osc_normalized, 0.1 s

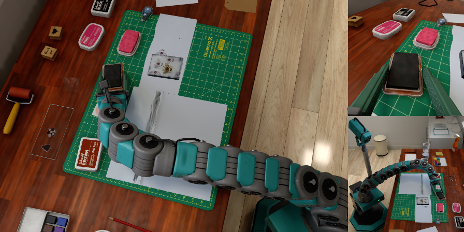R 733 426 771, 82 -32 -47, -39 -92 -5, 64. Camera 121 502 1794, 36 -16 -92, -49 -87 -4

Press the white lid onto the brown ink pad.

[0.000, 0.000, 0.000, 0.000, 0.000, 0.000, -0.35]
